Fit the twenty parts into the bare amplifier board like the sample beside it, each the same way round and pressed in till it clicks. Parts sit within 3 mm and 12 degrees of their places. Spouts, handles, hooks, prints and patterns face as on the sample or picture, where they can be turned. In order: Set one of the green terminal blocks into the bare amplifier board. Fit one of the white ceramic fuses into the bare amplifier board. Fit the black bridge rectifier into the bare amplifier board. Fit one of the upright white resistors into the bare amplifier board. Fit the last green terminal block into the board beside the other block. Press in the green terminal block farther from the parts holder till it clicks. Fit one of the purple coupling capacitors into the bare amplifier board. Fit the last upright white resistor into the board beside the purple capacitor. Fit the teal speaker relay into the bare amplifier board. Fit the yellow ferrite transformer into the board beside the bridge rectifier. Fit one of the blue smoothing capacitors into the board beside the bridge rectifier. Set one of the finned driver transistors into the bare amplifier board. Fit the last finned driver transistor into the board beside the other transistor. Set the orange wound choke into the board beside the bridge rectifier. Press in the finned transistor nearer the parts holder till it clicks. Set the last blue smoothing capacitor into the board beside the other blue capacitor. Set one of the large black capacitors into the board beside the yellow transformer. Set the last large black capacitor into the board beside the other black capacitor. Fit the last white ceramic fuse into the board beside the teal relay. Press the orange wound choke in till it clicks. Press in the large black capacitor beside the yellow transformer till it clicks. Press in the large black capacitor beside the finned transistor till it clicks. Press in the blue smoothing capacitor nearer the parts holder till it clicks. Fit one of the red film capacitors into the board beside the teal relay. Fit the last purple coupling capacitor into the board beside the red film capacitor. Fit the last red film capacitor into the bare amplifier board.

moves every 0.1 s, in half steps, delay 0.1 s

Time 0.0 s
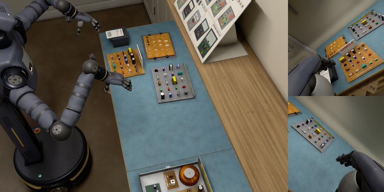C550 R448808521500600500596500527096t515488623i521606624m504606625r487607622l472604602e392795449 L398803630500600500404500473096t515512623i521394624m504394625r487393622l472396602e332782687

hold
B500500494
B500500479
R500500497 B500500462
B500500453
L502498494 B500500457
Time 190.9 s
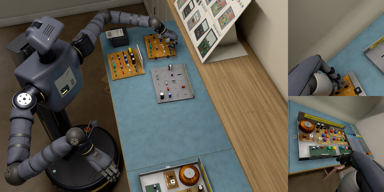C550 R442816414500600500587500451096t515488623i521606624m504606625r487607622l472604602e352803402 L522855647500600500401500487000t515459625i523452625m507450625r490459561l479460555e420801661

L500514500t501497499r500500501
L498516499i501498500l500501501
L498514499t500497499r500500502
L497512500l500501501
Ll500500501
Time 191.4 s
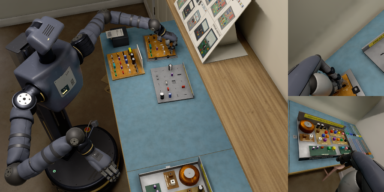C550 R442816414500600500587500451096t515488623i521606624m504606625r487607622l472604602e352803402 L522858647500600500401500487000t515460625i523452625m506451624r490459562l479461556e420801661

L496516502t500496498
L496520502
L496526502500498503500t501492497i500500499m499502500
L496534502t503477490i498507496m499508496r500500499l500500499
L495542503t505466483i496512494m498513493r500500497l501499498
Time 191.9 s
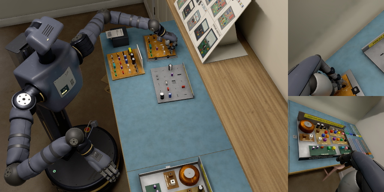C550 R441816414500600500587500451096t515488623i521606624m504606625r487607622l472604602e352803402 L522858646502600500401502487000t514460624i523453624m506452624r490459563l478461557e420800661

L493542505t505465483i496511494
L490538505r500500497l501499498
L490522502t504473488i497507496m498508496r500500497l500500498e494510500
L490506502t505468483i495512494m498513493l500500498
L494490500t501484494i497505498m498505498r499499498l500500498
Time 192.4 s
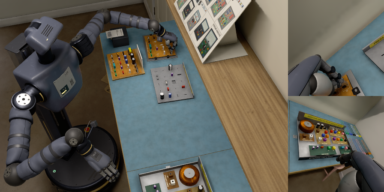C550 R441816414500600500587500451096t515488623i521606624m504606625r487607622l472604602e352803402 L522858647502600500401502486000t516456624i525453624m507453624r490459559l479460554e420801661

L496476502t501486495i497505498m498504498l500499499
L497470500t502485494i498507497m499505497r500499500
L498478499t502485494r500500501l500500501
L500490500t502482492i498509496m499507496
Lt503479490i497510495m500508495
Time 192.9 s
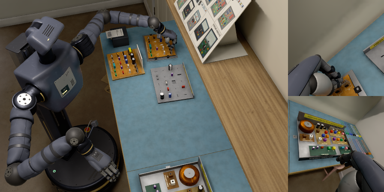C550 R442816414500600500587500451096t515488623i521606624m504606625r487607622l472604602e352803402 L521853647500600500401500486000t515456624i524451625m506452624r490458558l478459553e419801661

Lr500499498l500499499
L500498500t502486493i497506497m499505497l500499498
Lt499495497i498502499m497500500r500499497
Lt499501499i499500500m498498501l500499498
Lr499500500l501500500
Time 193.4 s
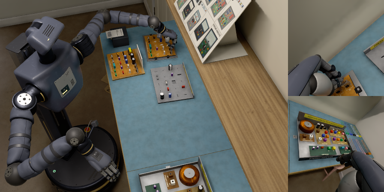C550 R442816414500600500587500451096t515488623i521606624m504606625r487607622l472604602e352803402 L521853647500600500401500486000t516455623i525450625m505452624r490457557l478458552e419801661

L501500496t500501499i500499500m499498501r500500501
L499500486500498500500t500507501i501494501m500491502r500501504l500500502
L496498468500494500500t500515501i501487501m500483502r501503505l500501504
L496498444500488500500t500518501i500483500m501482501r500501505l501502506
L496498419500484500500i500486500r500501503l500502504e524496494
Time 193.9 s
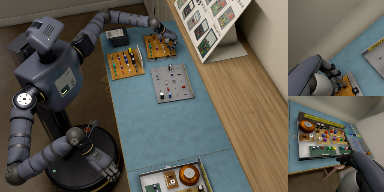C550 R442816414500600500587500451096t515488623i521606624m504606625r487607622l472604602e352803402 L521853643500600500401500484004t515463623i525444626m505443626r490459559l478458553e420800661

L495500403500480500500i499493500r500500502
L495500393500478500500i499498500r500500502l500500502
L494500388500478500500t500500501r500500502
L492500390500478500500m501501500r500500502
L494500388500478500500r500500502
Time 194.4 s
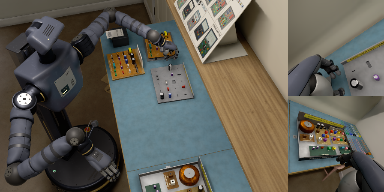C550 R442816414500600500587500451096t515488623i521606624m504606625r487607622l472604602e352803402 L520853617500600500406500466030t515476624i524431626m505431626r490459564l478460558e432795657

L494500388500476500500m501501499l500501501
L495500390500476500500
L495500390500478500500
L494498388500478500500l501500500
L494498391500478500500
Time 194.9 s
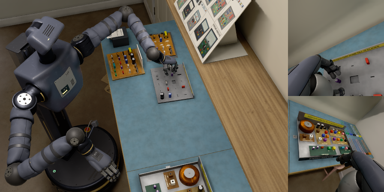C550 R442816414500600500587500451096t515488623i521606624m504606625r487607622l472604602e352803402 L518853583501600501416501445028t515475625i524431626m507432625r490460566l478461560e462782635

L494500394497478500500e569476396
L495506405497480500500
L496514425500486500500
L497520449500490500500
L498518475
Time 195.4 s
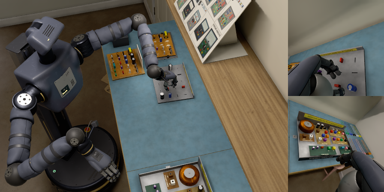C550 R442816414500600500587500451096t515488623i521606624m504606625r487607622l472604602e352803402 L517854559501600501427501432028t515475625i524431626m507432625r490460566l479461560e475779614

L499512492500498500500
L500506500
hold
hold
L500500500
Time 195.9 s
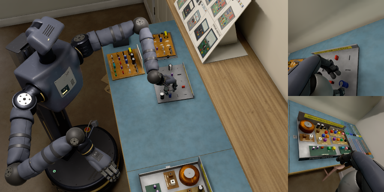C550 R442816414500600500587500451096t515488623i521606624m504606625r487607622l472604602e352803402 L516857555501600501429501430028t515475625i524431626m507432625r490460566l479461560e477781609

L498502499
L497508497
L497516497
L497518500
L499518502
L500512500
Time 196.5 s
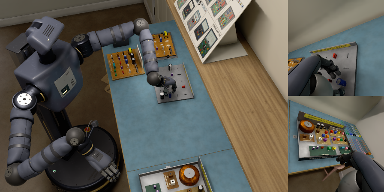C550 R442816414500600500587500451096t515488623i521606624m504606625r487607622l472604602e352803402 L516861555501600501429501430028t515475625i524431626m507432625r490460566l479461560e477782609

L500506500t500494500i499507500m500504501
hold
Lt500494500i500507500m500505500
Lt500495500i500507500m500506500
Lt499495500i500507500m500506500
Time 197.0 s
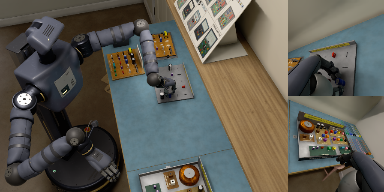C550 R442816414500600500587500451096t515488623i521606624m504606625r487607622l472604602e352803402 L516862555501600501429501430016t516469625i524439626m507437626r490460566l479461560e478783608

Lt499495500i500507500m500506500
Lt500500499i500502499m500506499
Lt501494498i499505498m499503498
Lt502487496i498507497m499505497r500500498l500500498
Lt501484496r500500497
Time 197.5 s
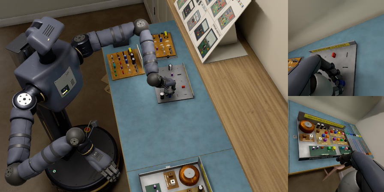C550 R442816414500600500587500451096t515488623i521606624m504606625r487607622l472604602e352803402 L516862555501600501429501430010t515468625i524444626m506442625r490460566l479461560e478783608

L500498500l501500497
L500490500t501487496m500505498r500500497
L500482500r500500497l501500497
L500476500i499507497m500506497
L499466502r500500497l500500498
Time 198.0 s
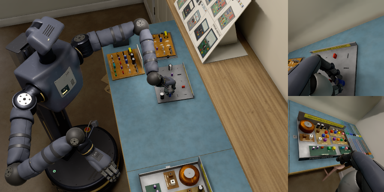C550 R442816414500600500587500451096t515488623i521606624m504606625r487607622l472604602e352803402 L516859555501600501429501430008t515466624i524444626m506441625r490460561l479461555e477782609

L499450504500502500500l500500498e491472516
L500444516500506500500
L497458537500514500500i498506498r499499498l500499498
L494476561500524500500
L493490587500534500500
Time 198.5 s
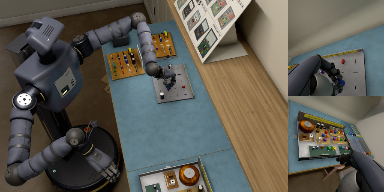C550 R442816414500600500587500451096t515488623i521606624m504606625r487607622l472604602e352803402 L515848561501600501423501436008t515466624i524444625m506441625r490459558l479460553e474777616

L492500604500540500500t501487496i498507498r500499499l500499499
L490502608500542500500t501485495i498508497m500508497
L489500610500544500500t502484495i498509497r500499499
L489500610500544500500t502483494m500509496r500499499l500499499
L491500611500544500500i498509497
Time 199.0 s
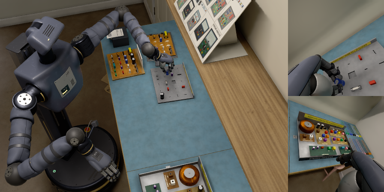C550 R442816414500600500587500451096t515488623i521606624m504606625r487607622l472604602e352803402 L513847590501600500405501470007t515465624i524444626m507441625r490458557l478459551e449787648

L489500613500544500500m499509496r500499499e375558553
L491500614500544500500e388552535
L492500613500544500500e404538522
L491500611501544498500e427530511
L491500611501546498500e445524505
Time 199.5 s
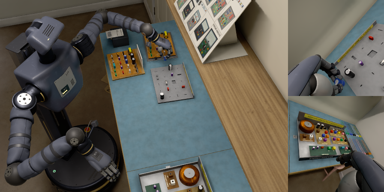C550 R442816414500600500587500451096t515488623i521606624m504606625r487607622l472604602e352803402 L511847621501600499401501511007t515465624i524444626m506441625r490457556l478458551e417801661

L491500611501546498500e466514502
L491500611502546501500e487510499
L491502611502544501500e508510497
L493502608501544498500e527502497
L491508598501542498500e535496496
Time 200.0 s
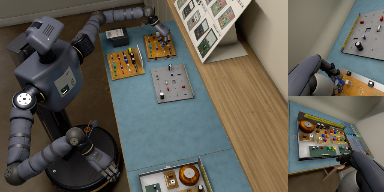C550 R442816414500600500587500451096t515488623i521606624m504606625r487607622l472604602e352803402 L508847652501600499414501551007t515465624i524444626m506441625r490457556l478458551e410806662

L494518580500534500500e541496493
L495530557502524501500
L497540534503514500500
L497544516503506500500t502485495
L499532504t502488496i498507497m500507497
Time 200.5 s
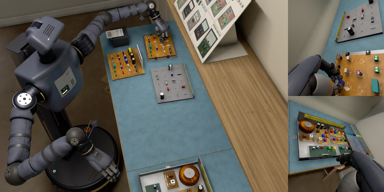C550 R442816414500600500587500451096t515488623i521606624m504606625r487607622l472604602e352803402 L507855668501600499429501570007t515465624i524444626m506441625r490457556l478458551e418805660

L500518500
L500508500500500500500
hold
hold
L498502499506496500500
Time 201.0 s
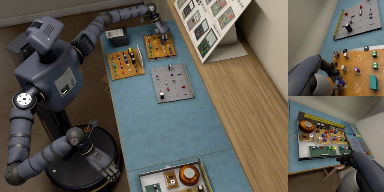C550 R442816414500600500587500451096t515488623i521606624m504606625r487607622l472604602e352803402 L507858669501600499429501570008t515466624i524444625m506441625r490457556l478458551e419806660

L500504497510494501500
L500506497
L501506498
L500508500
L500508500
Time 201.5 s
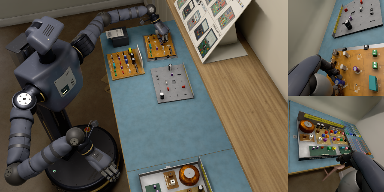C550 R442816414500600500587500451096t515488623i521606624m504606625r487607622l472604602e352803402 L507860668500600503427498568008t515466624i524444625m506441625r490457556l478458551e418806660

L500508500
L500508500
Lt502487496
Lt502485495m500507497
Lt503483494i498508497m500508496
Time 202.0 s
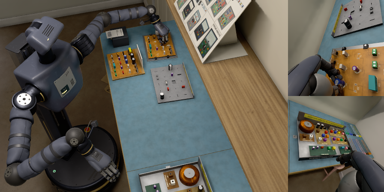C550 R442816414500600500587500451096t515488623i521606624m504606625r487607622l472604602e352803402 L507861668501600503427498569008t515466624i524445625m506442625r490457556l478458551e418806660

Lt503482494i498509497
Lt503479492i497510496m499510495
L499510502t504473489i497514495m499513494
L499518502t504472488i497514494m499514493
L497524503
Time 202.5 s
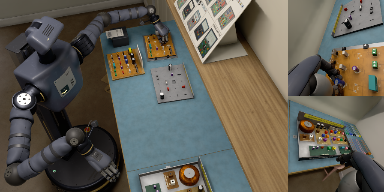C550 R442816414500600500587500451096t515488623i521606624m504606625r487607622l472604602e352803402 L507861668501600503427498569006t515465624i524445625m507442625r490457556l478458551e418806660

L497530503
L496534505t503472488m498513494
L498528506i496509496m498514494
hold
hold
